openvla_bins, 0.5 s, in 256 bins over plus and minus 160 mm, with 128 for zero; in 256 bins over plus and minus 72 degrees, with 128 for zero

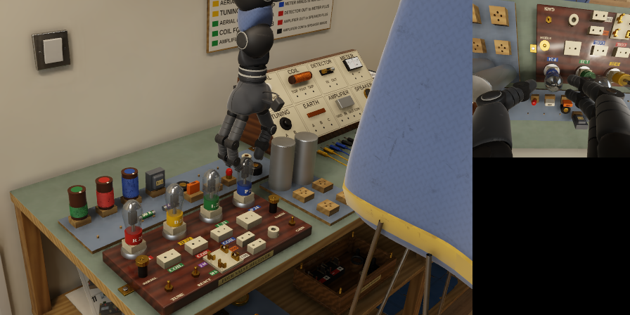R 24 -4 1195, -6 91 41, -72 25 -64, 55, tips 0 -39 176, 15 39 178, -15 39 178. Base. Camera 670, 4 -89 -44

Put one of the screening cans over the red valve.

181 73 169 132 88 108 110 128 127 128 128 128 128 128 128 128 128 128 128
